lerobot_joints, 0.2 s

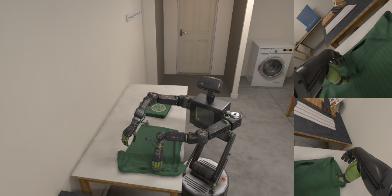R joints 111 39 -106 68 -98 59 -143, 675 -283 205, 8 -1 -100, 99 -7 8, 50, tips 15 14 125, 21 79 125, 4 79 125, -12 79 122, -28 81 109. L joints 83 -17 -89 44 45 -86 89, 603 -107 31, 3 2 -100, -90 -43 -3, 54, tips 15 -12 125, 21 -81 126, 4 -82 125, -13 -82 122, -28 -84 109. Torso joints 318. Base. Camera 1377 606 1201, -62 -61 -49, -67 74 -6
{"right_j1.pos": 111.5, "right_j2.pos": 39.0, "right_j3.pos": -105.8, "right_j4.pos": 67.9, "right_j5.pos": -97.7, "right_j6.pos": 59.2, "right_j7.pos": -143.2, "right_grip.pos": 52, "right_thumb_x.pos": 14.7, "right_thumb_y.pos": 14.1, "right_thumb_z.pos": 124.6, "right_index_x.pos": 21.0, "right_index_y.pos": 79.1, "right_index_z.pos": 125.2, "right_middle_x.pos": 3.8, "right_middle_y.pos": 79.1, "right_middle_z.pos": 125.0, "right_ring_x.pos": -12.4, "right_ring_y.pos": 79.4, "right_ring_z.pos": 121.6, "right_little_x.pos": -27.7, "right_little_y.pos": 81.4, "right_little_z.pos": 109.4, "left_j1.pos": 83.5, "left_j2.pos": -17.2, "left_j3.pos": -89.5, "left_j4.pos": 43.6, "left_j5.pos": 45.0, "left_j6.pos": -85.7, "left_j7.pos": 88.9, "left_grip.pos": 57, "left_thumb_x.pos": 14.7, "left_thumb_y.pos": -11.9, "left_thumb_z.pos": 124.7, "left_index_x.pos": 21.0, "left_index_y.pos": -81.0, "left_index_z.pos": 125.7, "left_middle_x.pos": 4.1, "left_middle_y.pos": -81.6, "left_middle_z.pos": 125.4, "left_ring_x.pos": -12.8, "left_ring_y.pos": -82.2, "left_ring_z.pos": 121.8, "left_little_x.pos": -27.6, "left_little_y.pos": -84.2, "left_little_z.pos": 109.3, "t1.pos": 317.6, "forward.pos": 0.0, "left.pos": 0.0, "turn_left.pos": 0.0}

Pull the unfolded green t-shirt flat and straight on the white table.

{"right_j1.pos": 111.5, "right_j2.pos": 39.0, "right_j3.pos": -105.8, "right_j4.pos": 67.9, "right_j5.pos": -97.7, "right_j6.pos": 59.2, "right_j7.pos": -143.2, "right_grip.pos": 52, "right_thumb_x.pos": 14.9, "right_thumb_y.pos": 13.9, "right_thumb_z.pos": 124.6, "right_index_x.pos": 21.0, "right_index_y.pos": 79.3, "right_index_z.pos": 125.3, "right_middle_x.pos": 3.9, "right_middle_y.pos": 79.1, "right_middle_z.pos": 125.0, "right_ring_x.pos": -12.2, "right_ring_y.pos": 79.3, "right_ring_z.pos": 121.5, "right_little_x.pos": -27.7, "right_little_y.pos": 81.6, "right_little_z.pos": 109.4, "left_j1.pos": 83.0, "left_j2.pos": -17.1, "left_j3.pos": -89.6, "left_j4.pos": 43.6, "left_j5.pos": 44.7, "left_j6.pos": -85.4, "left_j7.pos": 89.2, "left_grip.pos": 57, "left_thumb_x.pos": 14.8, "left_thumb_y.pos": -11.9, "left_thumb_z.pos": 124.7, "left_index_x.pos": 21.1, "left_index_y.pos": -80.8, "left_index_z.pos": 125.7, "left_middle_x.pos": 4.1, "left_middle_y.pos": -81.6, "left_middle_z.pos": 125.5, "left_ring_x.pos": -12.7, "left_ring_y.pos": -82.4, "left_ring_z.pos": 121.8, "left_little_x.pos": -27.5, "left_little_y.pos": -84.6, "left_little_z.pos": 109.6, "t1.pos": 317.6, "forward.pos": 0.1, "left.pos": 0.1, "turn_left.pos": 0.0}
